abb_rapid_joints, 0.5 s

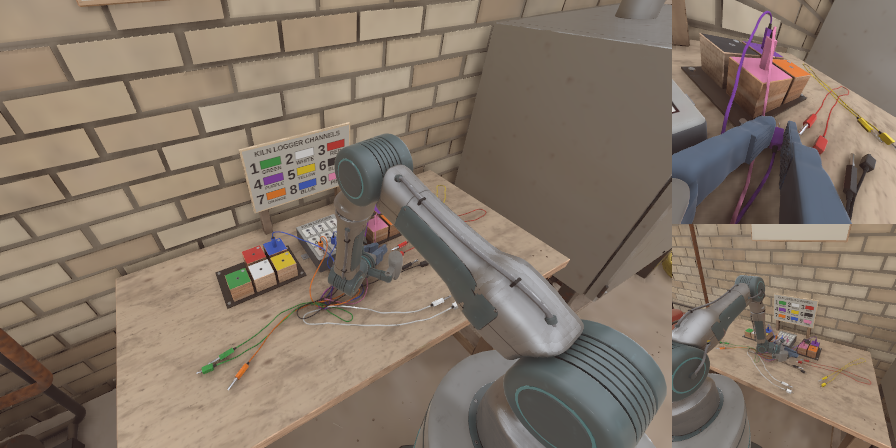R joints -2 67 105 -110 66 -14, 608 -189 19, 40 -84 -36, -88 -46 11, 13. Torso joints 283. Base. Camera 45 324 760, 66 -40 -64, -54 -84 -3
MoveAbsJ [-2.3,67.5,105.3,-110.3,66.0,-13.6], vmax, fine, tool0;
g_MoveTo 12.5;
Set_torso [282.6];
Set_base [0.0,0.0,0.0];

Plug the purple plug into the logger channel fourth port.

MoveAbsJ [-2.5,63.9,107.9,-109.5,65.4,-15.3], vmax, fine, tool0;
g_MoveTo 6.8;
